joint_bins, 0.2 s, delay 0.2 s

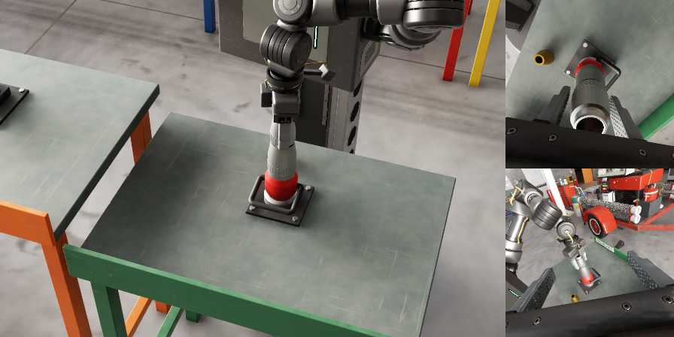R joints 103 55 -34 126 -64 25 -54, 402 -164 467, 34 88 -32, 93 -36 -1, 110. L joints 133 21 -108 120 -68 33 129, 424 137 200, 1 0 -100, 87 50 0, 59. Torso joints 581. Camera 1477 622 1229, -63 -33 -70, -46 89 0

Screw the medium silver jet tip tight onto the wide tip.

128 128 128 128 128 128 128 255 127 129 130 129 126 128 149 43 128
